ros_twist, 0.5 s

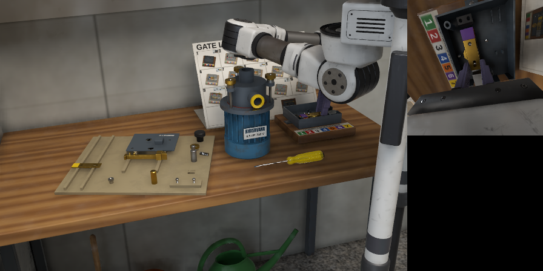R 408 -422 64, 11 10 -99, 69 -72 0, 23. Base. Camera 10 1050 663, 46 -79 -41, -88 -48 -5

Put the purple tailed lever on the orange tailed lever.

twist: {linear: {x: 0.000, y: 0.000, z: 0.000}, angular: {x: 0.00, y: 0.00, z: 0.00}}
gripper: {position: 0.038}
cmd_vel: {linear: {x: 0.000, y: 0.000}, angular: {z: 0.000}}
